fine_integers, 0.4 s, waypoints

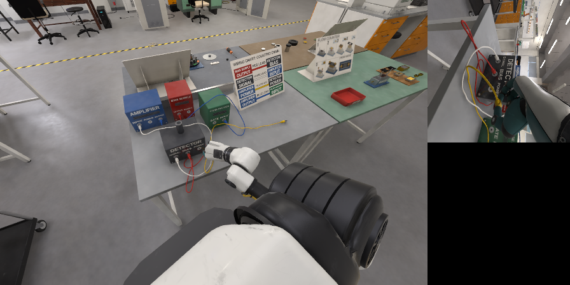R 368 -299 962, 61 -45 -65, 62 79 4, 2, tips 17 34 107, 20 57 109, 6 45 63, -10 43 56, -22 42 51. Base. Head -38 52. Camera 48 -51 1537, 48 -38 -79, -62 -79 0
36775,-29921,96188,7714,21671,-2977,242,1732,3358,10658,1953,5721,10867,627,4479,6256,-1005,4331,5569,-2207,4187,5091,0,0,0,-6649,9075

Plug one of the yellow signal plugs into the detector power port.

37962,-25912,92087,4325,22534,-259,0,1936,4856,9761,2176,4124,9807,627,4452,6321,-1016,4357,5557,-2136,4102,5154,2,0,0,-6640,9075
